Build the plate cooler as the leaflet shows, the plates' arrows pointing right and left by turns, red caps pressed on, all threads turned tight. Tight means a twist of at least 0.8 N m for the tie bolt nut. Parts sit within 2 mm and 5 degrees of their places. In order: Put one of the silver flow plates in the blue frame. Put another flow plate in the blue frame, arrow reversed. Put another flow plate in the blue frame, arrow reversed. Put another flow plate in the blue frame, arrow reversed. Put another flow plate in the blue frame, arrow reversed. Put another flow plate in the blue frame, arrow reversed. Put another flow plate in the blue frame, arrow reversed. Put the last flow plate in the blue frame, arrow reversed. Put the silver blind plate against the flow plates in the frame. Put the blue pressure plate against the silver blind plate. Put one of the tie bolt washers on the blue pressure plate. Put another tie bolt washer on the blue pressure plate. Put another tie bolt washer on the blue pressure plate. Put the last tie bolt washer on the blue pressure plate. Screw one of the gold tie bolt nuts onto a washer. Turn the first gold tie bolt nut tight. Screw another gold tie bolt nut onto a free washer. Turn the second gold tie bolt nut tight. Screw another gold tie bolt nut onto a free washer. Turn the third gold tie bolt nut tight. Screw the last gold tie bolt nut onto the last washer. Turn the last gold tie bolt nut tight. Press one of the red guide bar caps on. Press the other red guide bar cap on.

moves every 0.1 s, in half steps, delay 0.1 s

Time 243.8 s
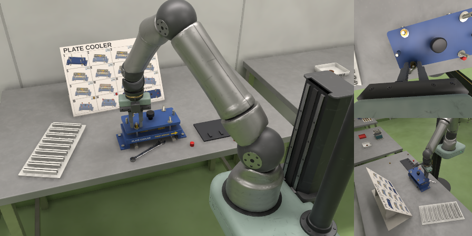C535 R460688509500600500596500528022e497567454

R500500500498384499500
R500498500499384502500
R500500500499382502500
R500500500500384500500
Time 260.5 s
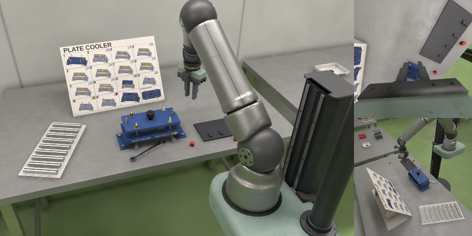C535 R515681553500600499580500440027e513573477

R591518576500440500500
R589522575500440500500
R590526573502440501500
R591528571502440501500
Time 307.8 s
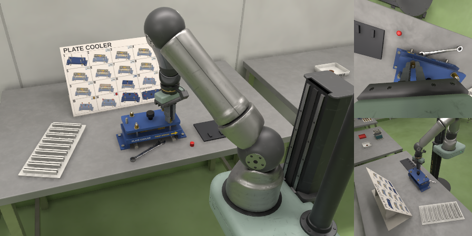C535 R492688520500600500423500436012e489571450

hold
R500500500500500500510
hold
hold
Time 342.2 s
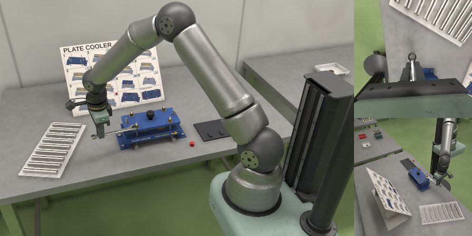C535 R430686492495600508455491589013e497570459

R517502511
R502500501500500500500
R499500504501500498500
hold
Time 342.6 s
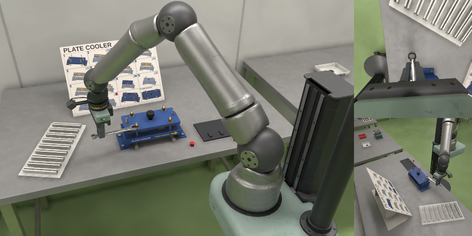C535 R430686493494600507456491590013e497570460

hold
hold
hold
R493500495503496499500
R487500489
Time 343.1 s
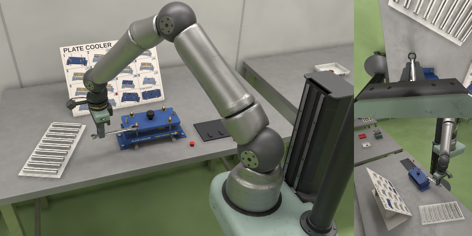C535 R430687493495600507456491590012e497570460

R491500490501498498500
R497500497
hold
hold
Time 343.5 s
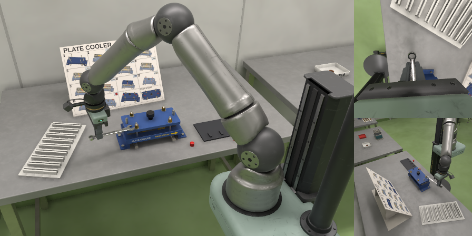C535 R428687491496600508455491589012e495571459

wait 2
R504500501
R507500505
R509498505
R509498505
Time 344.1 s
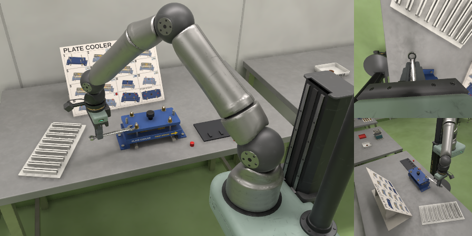C535 R429687492496600508455491589012e496571459

R508500507
R508500507
R509500510
R511500511
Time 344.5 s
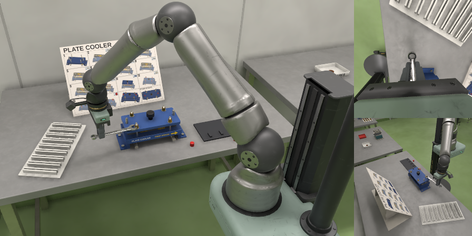C535 R430687492496600508456491589012e497570459

R512502513
R516502515
R502500501501500498500
hold
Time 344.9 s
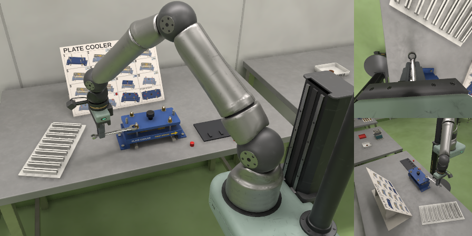C535 R430686493494600507455491589013e497570460

hold
hold
hold
hold
R494502498503498497500
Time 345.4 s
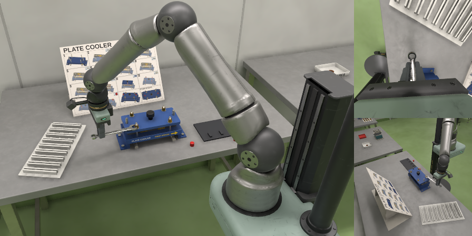C535 R431686492495600507456492589012e497570460

R486502491
R486500491
hold
hold
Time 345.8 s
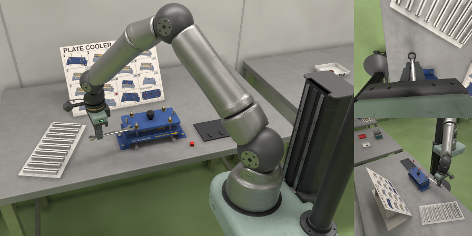C535 R429687491496600508455491589012e495571458

hold
hold
hold
R503500499491500496500
R504502500483500494500
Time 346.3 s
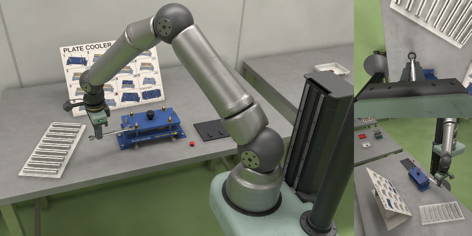C535 R429687491496600507455492589012e495571458

R504504501487500495500
hold
hold
hold
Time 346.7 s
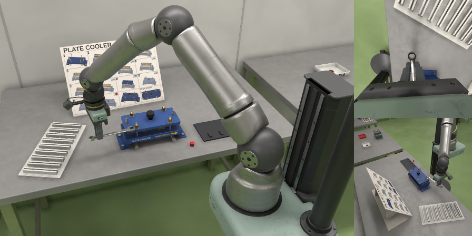C535 R429687491499600500455500589012e495574463

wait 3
R502500501
R505500504501498498500
R508502507
R510502508
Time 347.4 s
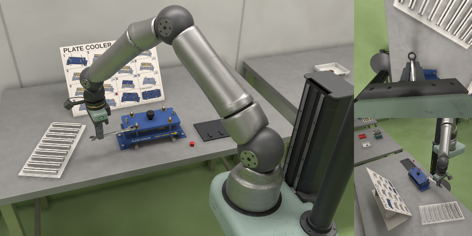C535 R430687492500600500454500589012e496573463

R510500508
R510498508
R508500507
R510500508
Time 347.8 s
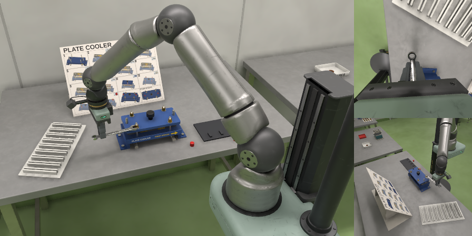C535 R431687493499600500455500589012e497573463

R512500509
hold
hold
hold
R509500504501496496500
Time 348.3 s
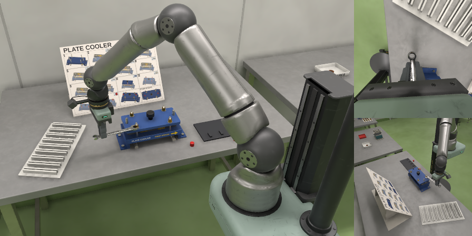C535 R432687493499600500454500589012e497573464

R513500499501490496500
R510500495501488498500
R504500491500490500500
R503500493500494500500
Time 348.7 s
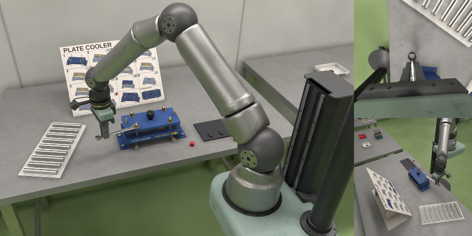C535 R434687492500600500449500586012e498572463

hold
hold
hold
R494500510500510500500
R488500521500522500500
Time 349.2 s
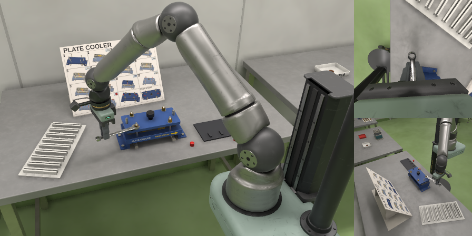C535 R434687492500600500447500585012e498572463

R486500525500526500500
R487500527500526500500
R487500527500526500500
R489500530502526501500
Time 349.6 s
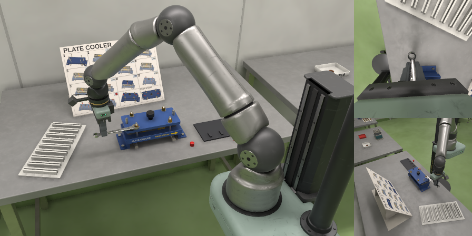C535 R432687496500600499463501593012e496574464

R490500531502526501500
R490500531502526501500
R494500521502516501500
hold
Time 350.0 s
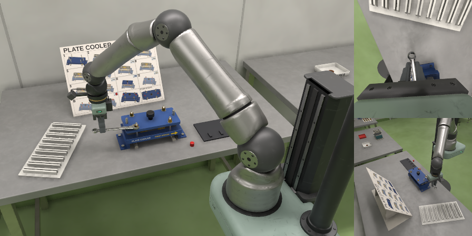C535 R430687502501600499481501598012e494577465

R497500507
hold
R498500506
R500500496501490503500
R504500484501482503500
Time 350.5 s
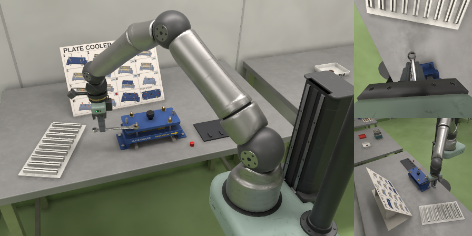C535 R430687502501600499482501598012e494578466

R503500486502486501500
R500500494
R491500495500498500500
R485500490
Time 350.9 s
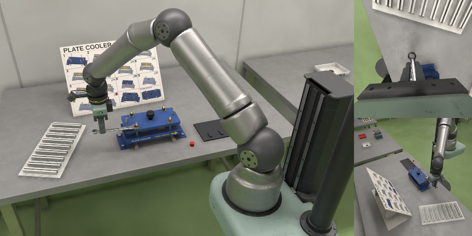C535 R430687500500600500474500597012e495576465

R479500488
R478496490
R482480491
R487462495500498500500
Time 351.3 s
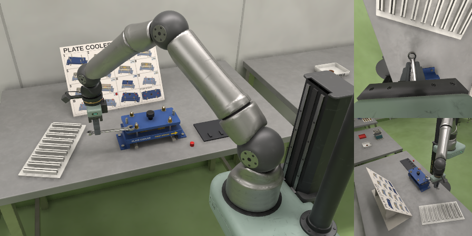C535 R426687497500600500474500596012e492577464

R491448522500486500500
R491450552500476500500
R491484563500472500500
R494524555500474500500
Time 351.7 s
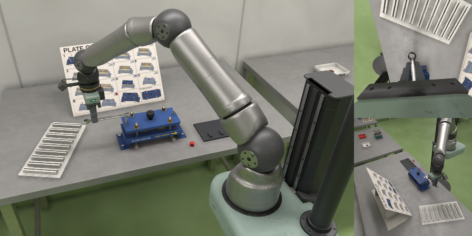C535 R423677504500600500462500592012e494576465

R494540532500484500500
R498536512
R500520500
hold
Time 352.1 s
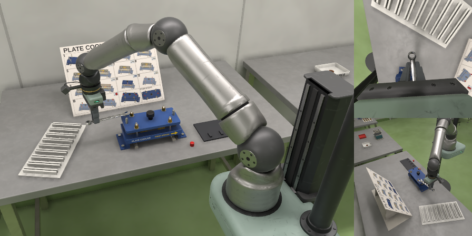C535 R423684510500600500453500588012e492584470

hold
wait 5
R500500500
R502504501
R503508503
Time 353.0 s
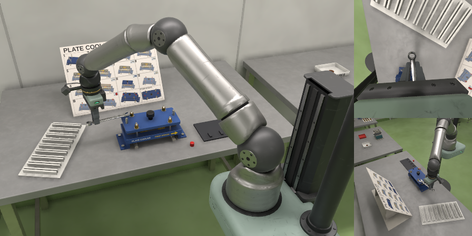C535 R423685510500600500453500588012e492584470

R503510503
R503510503
R503508503501498498500
R507506505
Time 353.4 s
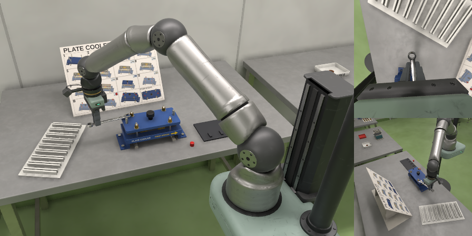C535 R423687511500600500453500588012e492585471

R507502505500500500500
R510500508
R511500511
R509498510
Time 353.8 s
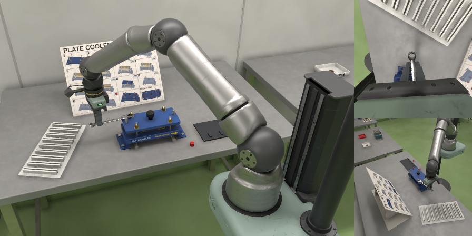C535 R425688512500600500453500588012e492585472

R508498507
R508500507
hold
hold
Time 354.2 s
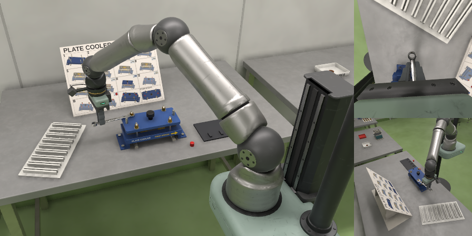C535 R427688514500600500453500588012e494584472

R496498511500510500500
R491498522500522500500
R490500526501524498500
R491500529503524499500
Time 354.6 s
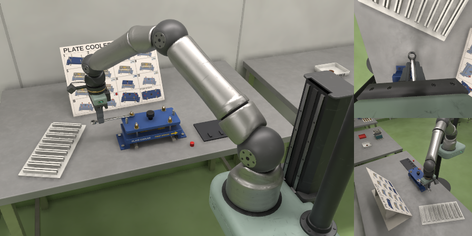C535 R425687516500600499462501593012e493586473

R492500531502526501500
R492500533502528501500
R493500534504528501500
R497500531504524501500
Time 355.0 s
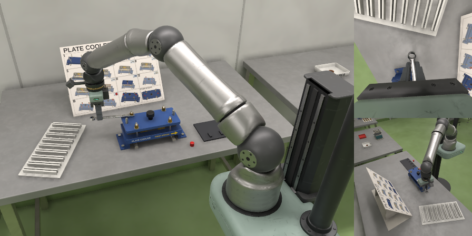C535 R424688522501600499481501598012e490591474

R498500523502516501500
hold
hold
hold
R501500496504490501500
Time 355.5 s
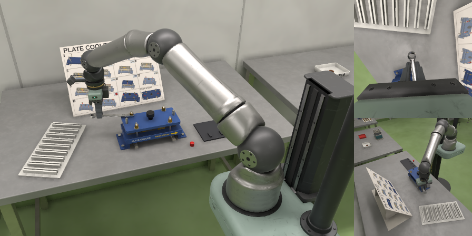C535 R423688524501600499489501599012e489593475

R503500486504480501500
R504500489502486501500
R501500496
R493500495
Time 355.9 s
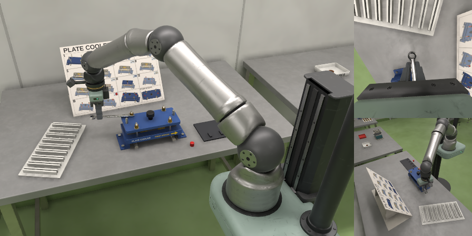C535 R423687522500600500481500598012e490591474

R484500492
R479500488500498500500
R478496490
R481476493
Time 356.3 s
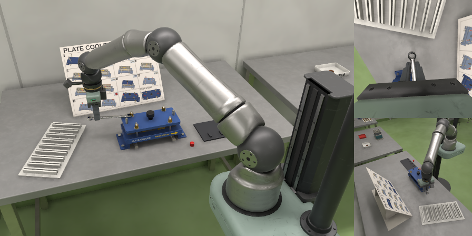C535 R421688521500600500480500598012e488592473

R492454499500502500500
R522442526500520500500
R553444557500538500500
R574456580500550500500
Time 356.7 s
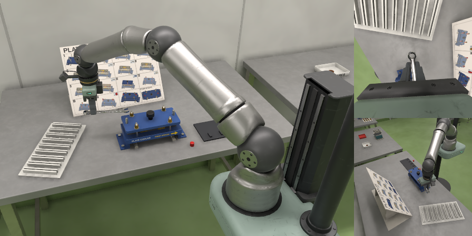C535 R420679522500600500487500599012e489589472

R582474587498558499500
R584488592498560499500e537504538
R586498593501560498500e536512540
R585506591501558498500
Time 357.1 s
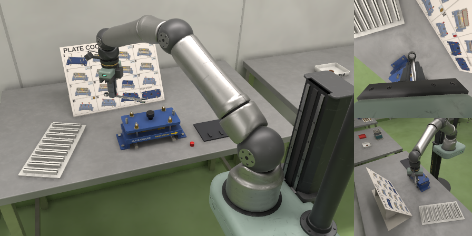C535 R438672541500600499529501596012e498587479

R582516587501556498500
R571532577500550500500
R554542559502540501500
R530546533503522499500
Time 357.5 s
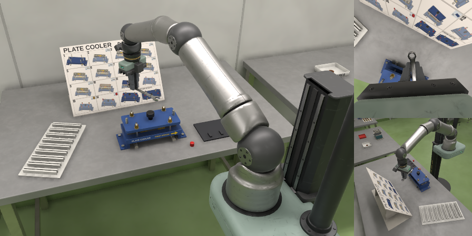C535 R456676560500600499566500575012e504593487

R511540511
R502524501500500500500
hold
hold
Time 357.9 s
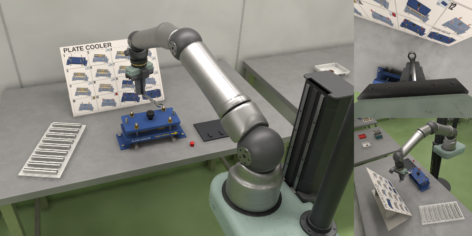C535 R460685564500600500573500568012e504598490

hold
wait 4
R500500500
R500504500
R501508498
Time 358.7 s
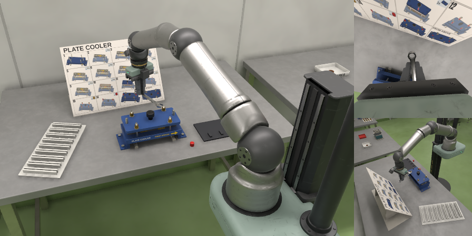C535 R460685564500600500573500568012e504598490

R501512498
R501510498
R503508497
R508504497
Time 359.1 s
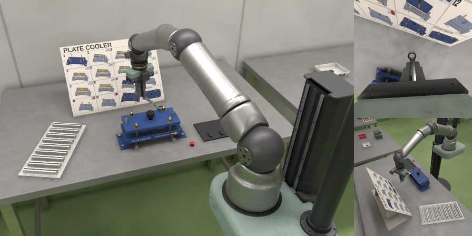C535 R460687564500600500573500568012e504599491

R510502495
R510500495
R509500493
R509500493
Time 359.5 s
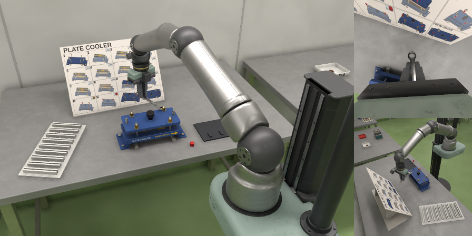C535 R462687563500600500573500568012e505597490

R509500493
R508498495
hold
R503500497
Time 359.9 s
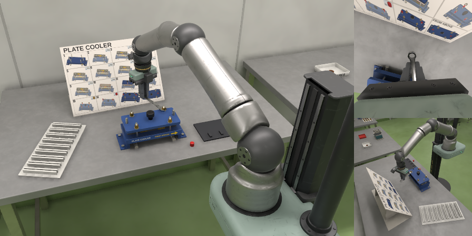C535 R463687561500600501573500568012e506594489

hold
hold
R511500504498512499500
R521500512498522499500
R525502514498526499500
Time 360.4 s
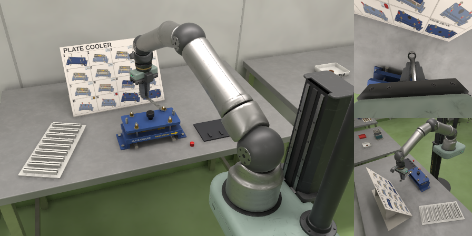C535 R465687563499600501577500564012e506594489

R527502514499528497500
R529500513499528497500
R529500513499528497500
R532500512499530497500
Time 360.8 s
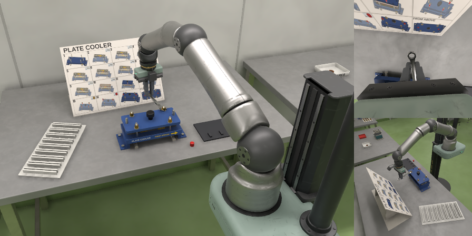C535 R469687566499600500587501549012e508595491

R532500510499528497500
R523500507499518497500
hold
R513500501
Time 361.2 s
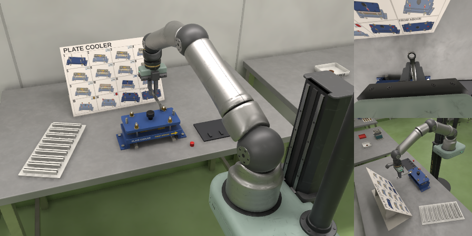C535 R472687568499600500593501537012e509595492

hold
R509500499
R498500495499492497500
R489500489499482497500
R491500490501486498500
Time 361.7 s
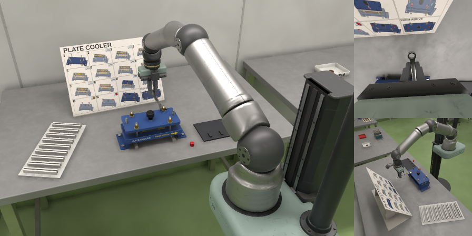C535 R472687567499600500592501540012e509595492

R496500494
R495500502498498499500
R489502511
R485500518
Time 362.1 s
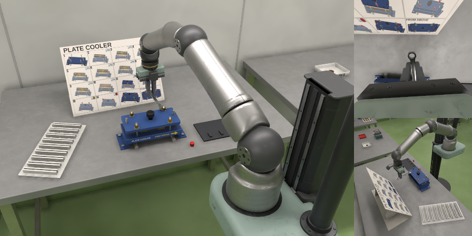C535 R470687567500600500589500545012e508596491

R485496518
R486476514
R490458503500494500500
R503446465500466500500
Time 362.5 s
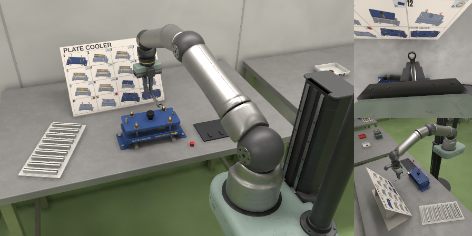C535 R467684571500600500589500545012e506601493

R515448422500436500500
R523458395500418500500
R525472383498408499500
R527484380498404499500
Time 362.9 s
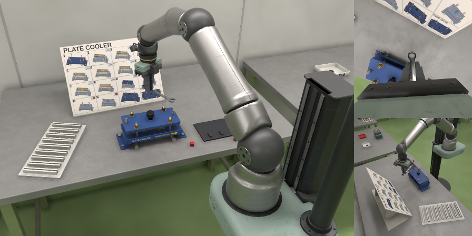C535 R470674553500600501556500583012e511581484

R527488380498402499500e552422447
R525494379498402499500e552434449
R525498379498404499500e545444449
R525502379498404499500e543452450
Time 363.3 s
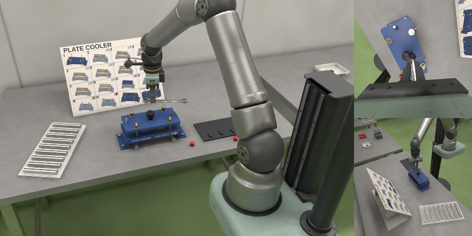C535 R476672526500600500484500599012e522563471

R526506382498402499500
R526512382498402499500
R525518383500406500500
R522528399500420500500
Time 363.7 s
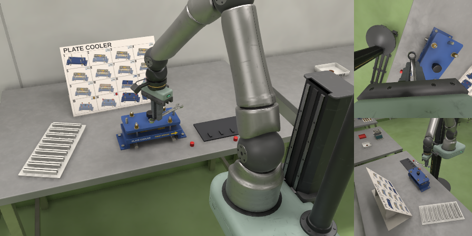C535 R481674499500600500421500561012e531553460

R517536421498436499500
R511542455498462499500
R504538484
R499524497
